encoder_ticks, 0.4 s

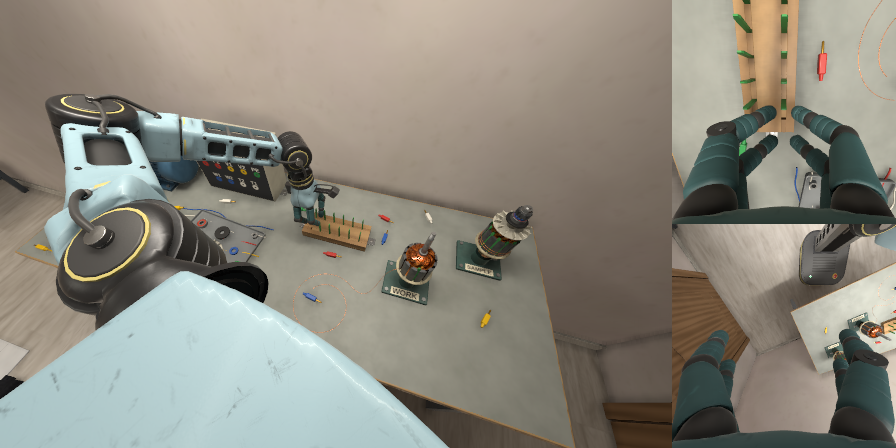R joints 24 144 5 92 -34 115 95, 273 -387 590, 0 0 -100, 0 100 0, 112, tips 19 -66 131, 19 66 131, -19 66 131, -19 -66 131. L joints 97 87 -123 111 -95 61 -131, 381 388 88, 5 -11 -99, -91 -42 0, 14, tips 19 15 131, 19 -16 131, -19 -15 131, -19 15 131. Torso joints 778. Base. Head 42 54. Camera 106 50 648, 43 39 -81, 67 -74 0
2321,3681,2101,3093,1661,3358,3133,112,19,-66,131,19,66,131,-19,66,131,-19,-66,131,3156,3041,647,3316,971,2738,555,14,19,15,131,19,-16,131,-19,-15,131,-19,15,131,778,0,0,2048,2527,2663

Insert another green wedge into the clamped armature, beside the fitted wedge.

2321,3681,2101,3094,1661,3358,3133,112,19,-66,131,19,66,131,-19,66,131,-19,-66,131,3125,3016,633,3292,966,2691,557,4,19,10,131,19,-10,131,-19,-11,132,-19,11,132,778,0,0,2048,2526,2662
